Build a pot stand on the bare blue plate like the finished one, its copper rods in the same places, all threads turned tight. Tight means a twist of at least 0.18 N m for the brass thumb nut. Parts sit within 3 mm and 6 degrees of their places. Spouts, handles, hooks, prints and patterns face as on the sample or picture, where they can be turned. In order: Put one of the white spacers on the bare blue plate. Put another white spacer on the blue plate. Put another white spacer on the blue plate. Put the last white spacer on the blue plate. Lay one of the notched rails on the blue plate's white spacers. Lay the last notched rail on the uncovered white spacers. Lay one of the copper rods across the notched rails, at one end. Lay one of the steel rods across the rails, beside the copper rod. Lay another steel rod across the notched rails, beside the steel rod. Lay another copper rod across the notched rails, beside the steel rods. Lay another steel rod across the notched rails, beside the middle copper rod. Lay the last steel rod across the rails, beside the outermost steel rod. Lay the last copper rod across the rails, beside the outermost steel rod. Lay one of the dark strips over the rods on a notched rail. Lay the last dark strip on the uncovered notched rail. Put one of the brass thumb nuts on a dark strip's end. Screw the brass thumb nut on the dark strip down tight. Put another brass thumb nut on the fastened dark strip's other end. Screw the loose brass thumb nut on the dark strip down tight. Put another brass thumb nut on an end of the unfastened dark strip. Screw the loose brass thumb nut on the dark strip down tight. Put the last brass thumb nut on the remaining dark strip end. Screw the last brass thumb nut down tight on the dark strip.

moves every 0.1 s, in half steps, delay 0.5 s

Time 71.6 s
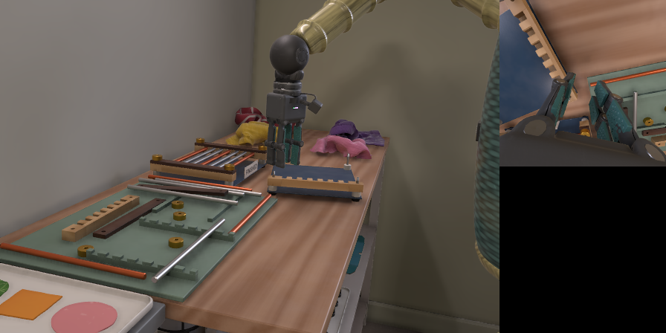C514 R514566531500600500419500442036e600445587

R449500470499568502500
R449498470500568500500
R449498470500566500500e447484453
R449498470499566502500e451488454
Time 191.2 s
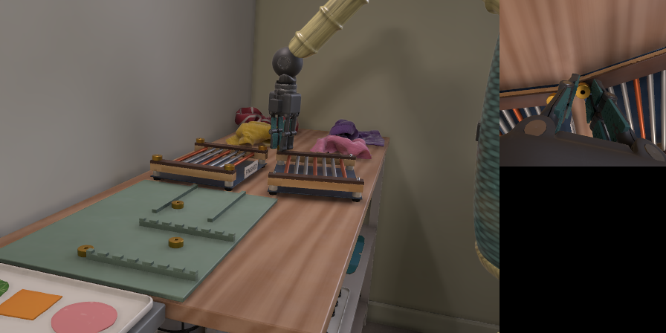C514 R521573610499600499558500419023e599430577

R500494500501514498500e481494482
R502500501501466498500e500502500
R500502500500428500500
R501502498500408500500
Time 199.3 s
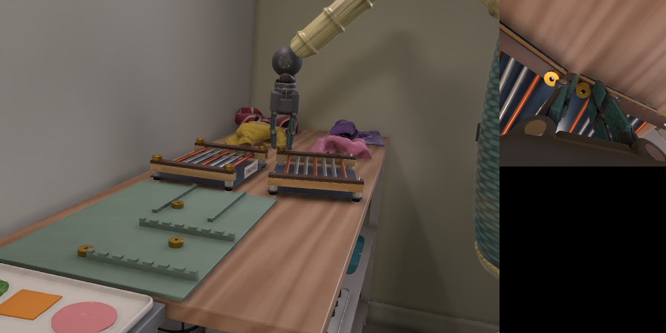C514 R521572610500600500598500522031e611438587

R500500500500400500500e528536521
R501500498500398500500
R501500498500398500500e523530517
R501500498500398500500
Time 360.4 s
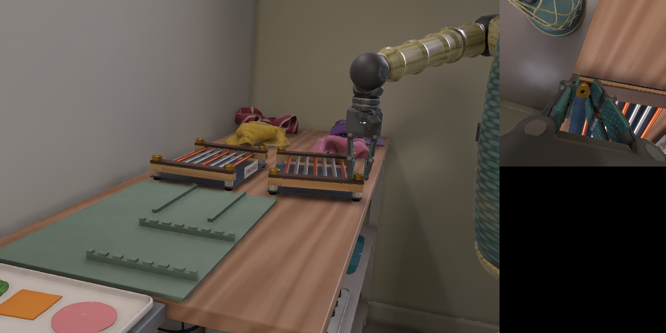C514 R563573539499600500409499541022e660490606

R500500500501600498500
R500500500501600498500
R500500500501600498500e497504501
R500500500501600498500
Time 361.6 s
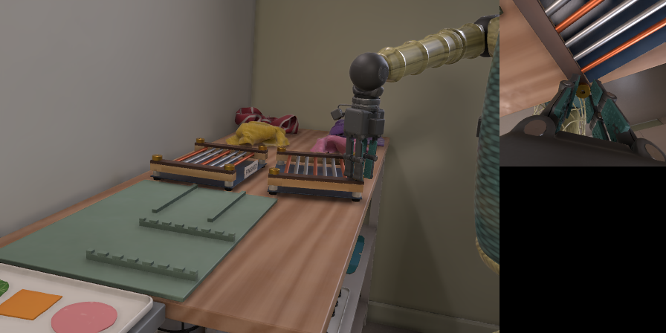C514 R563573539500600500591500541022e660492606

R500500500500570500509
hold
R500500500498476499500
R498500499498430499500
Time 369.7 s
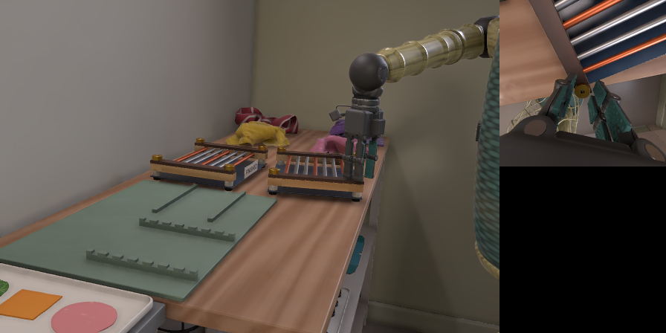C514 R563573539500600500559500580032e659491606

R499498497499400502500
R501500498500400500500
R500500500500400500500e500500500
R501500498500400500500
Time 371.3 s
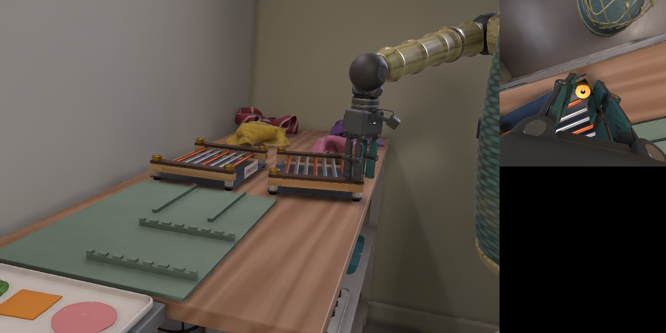C514 R563573539500600500434500425032e659489606

R500500500
hold
hold
R500500500500500500490
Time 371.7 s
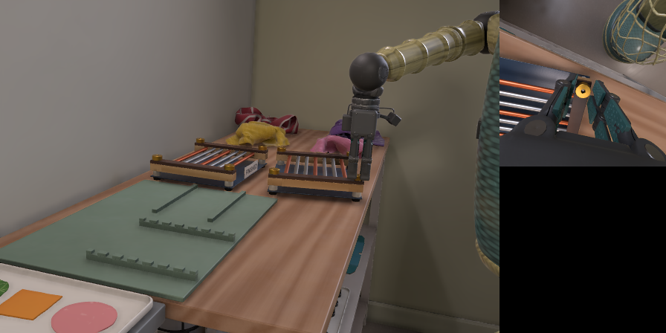C514 R563573539500600500484500401023e659488606

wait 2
R500500500500544500500e502506501
R500500500501588498500
R500500500501602498500
R500500500501602498500e500506500
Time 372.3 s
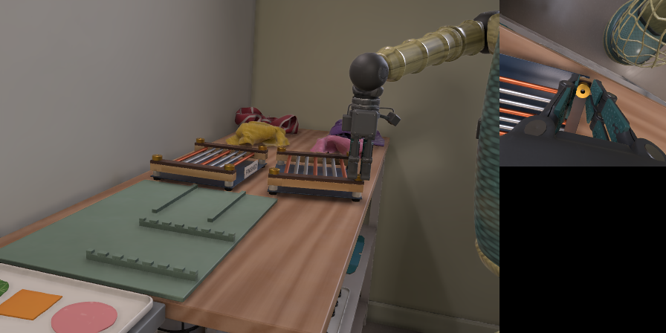C514 R563573539500600500485500401023e659488606

R500500500501602498500
R500500500501602498500
R500500500501602498500e497502501
R500500500501602498500
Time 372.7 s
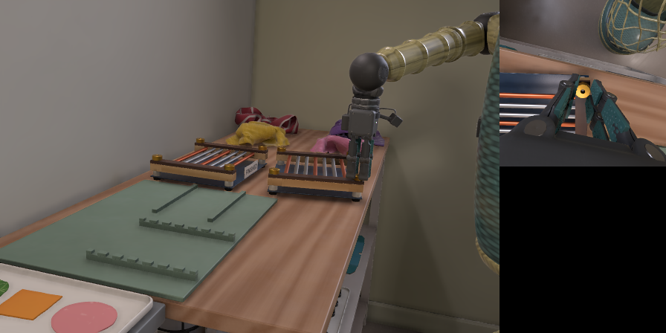C514 R563573539500600500445500416022e659489606

R498500499501604498500
R498500499501602498500e496502500
R498500499501602498500
R500500500501602498500
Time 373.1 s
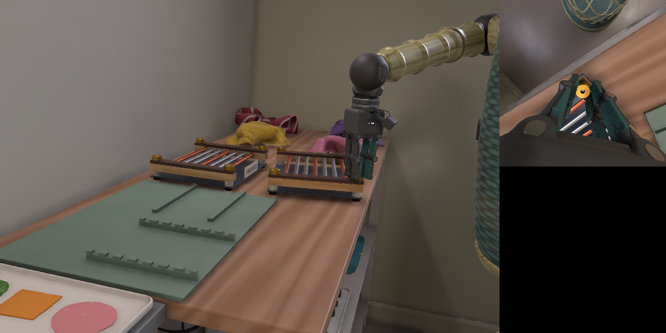C514 R563573539499600500402499479022e660490606

R498500499501604498500e497502503
R498500499501604498500
R498500499500602500500
R498500499500602500500
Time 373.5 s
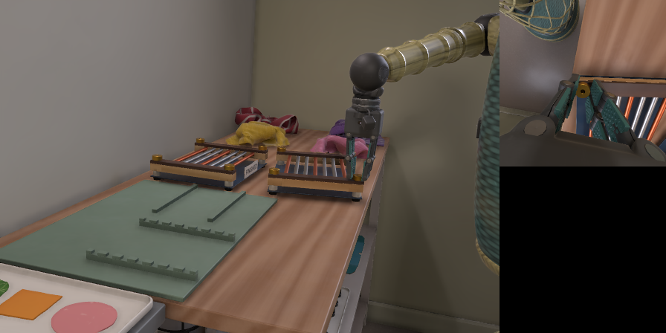C514 R563573539499600500416499554022e660490606

R498500499500596500500e503506499
R498500499500580500500
R498500499500566500500
R498500499500560500500
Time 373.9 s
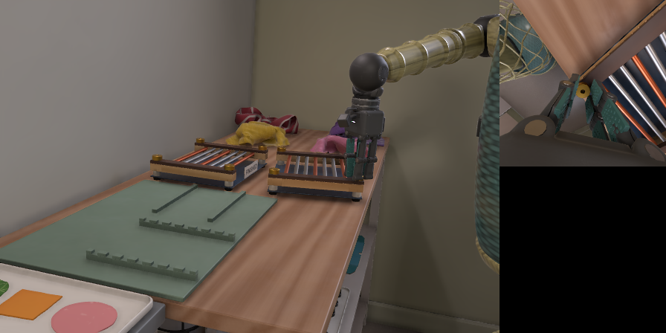C514 R563573539500600500479500598022e659490606

R498500499500558500500
R498500499500558500500e500508500
R498500499500554500500
R500500500500488500500
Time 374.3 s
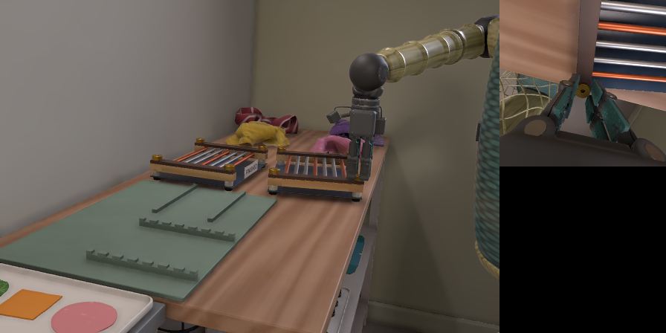C514 R563573539500600500544500590022e660491606

hold
hold
hold
hold
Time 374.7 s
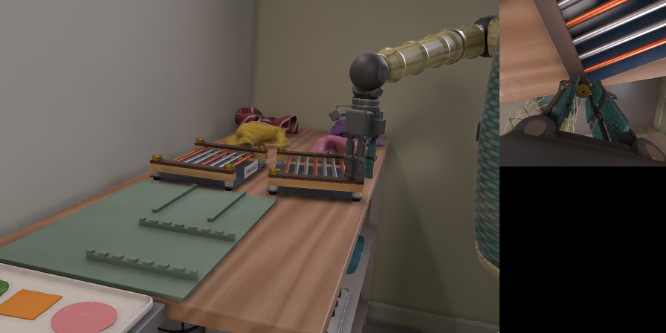C514 R563573539500600500578500562022e660492606

R500500500500540500500
R500500500500580500500
R500500500500566500500
R500500500500530500500
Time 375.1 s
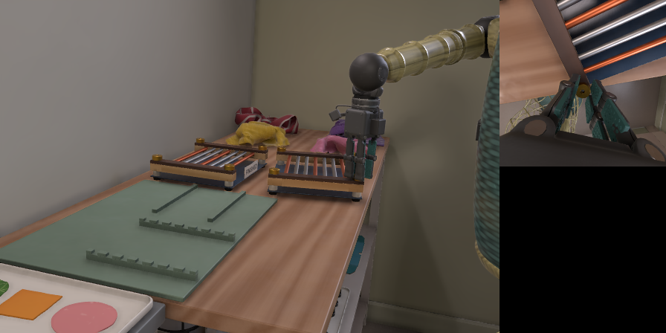C514 R563573539500600500572500570021e660491606

hold
hold
R500500500501504498511
hold
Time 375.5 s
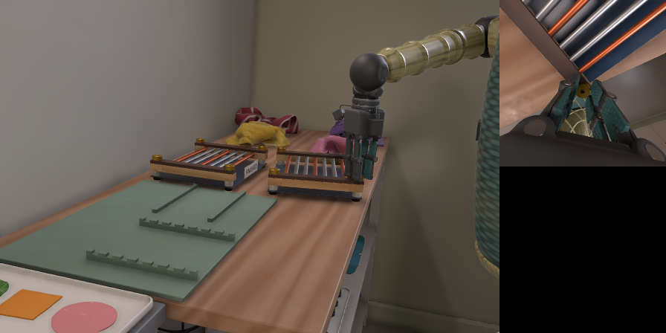C514 R563573539499600500592501539023e660491606

R499500497500504500500
R499498497
hold
R500490500
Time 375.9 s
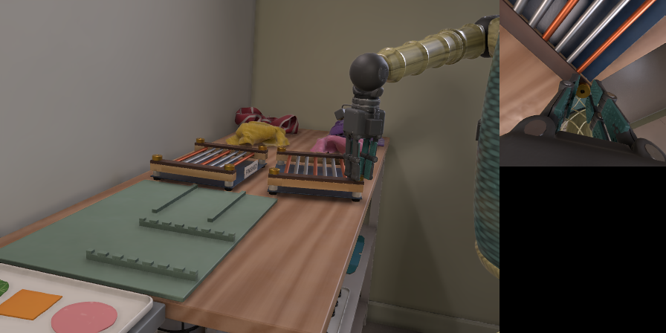C514 R563573539500600500593500537026e660491606

R500480500
R499462497
R496444492
R488430481
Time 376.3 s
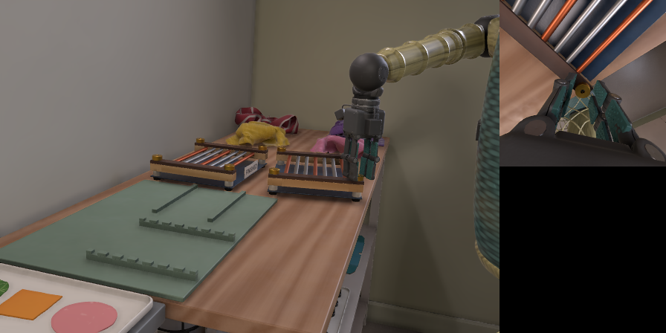C514 R563573539500600500594500535034e660491606

R480422469501500498540e463466501
R472422455501500498540
R468426449500500500540
R471438453500500500540
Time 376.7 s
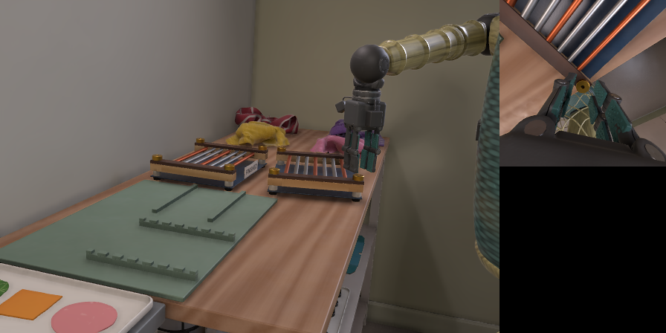C514 R562565539499600500594501535034e661488606

R479456464
R485472477
R492484488
R496492494
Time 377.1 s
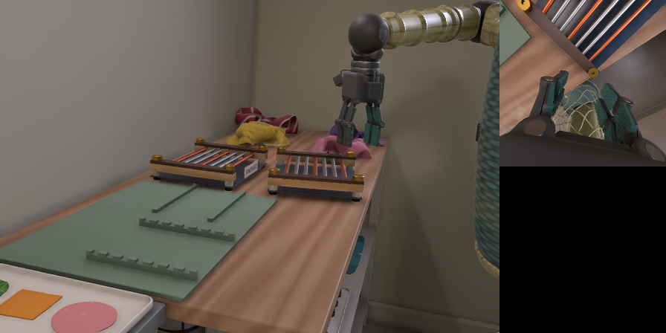C514 R557548530500600500594500535078e650478605

hold
R499498497
hold
hold
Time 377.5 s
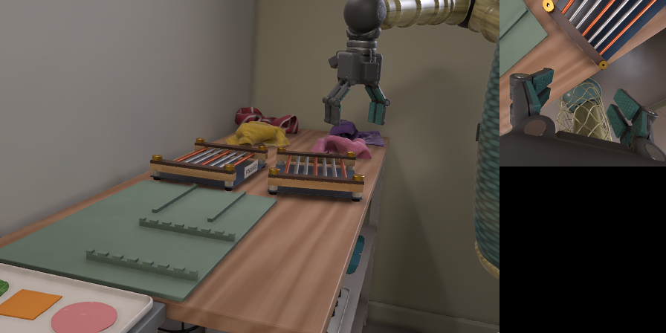C514 R554541524500600500594500535099e643472604

hold
hold
hold
hold
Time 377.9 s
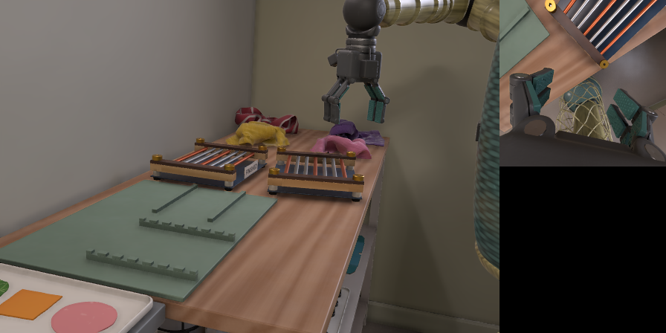C514 R554541524500600500594500535099e643472604

hold
hold
hold
hold
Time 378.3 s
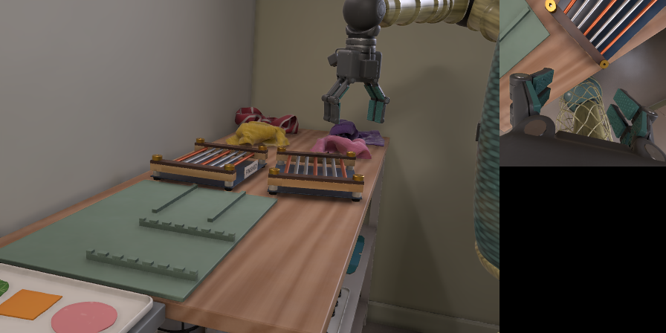C514 R554541524500600500594500535099e643472604

hold
hold
hold
hold
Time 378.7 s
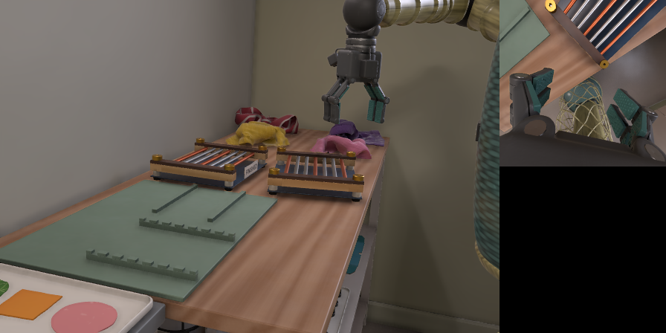C514 R554541524500600500594500535099e643472604

done
